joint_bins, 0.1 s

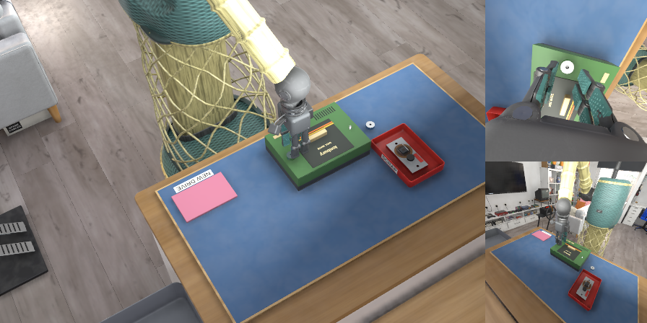R joints 137 2 17 100 -19 -40 121, 753 -84 123, -1 1 -100, -100 7 1, 38. Torso joints 679. Camera 1656 -652 1429, -56 25 -79, 51 85 -9

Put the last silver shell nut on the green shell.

125 130 138 126 116 123 101 86 128
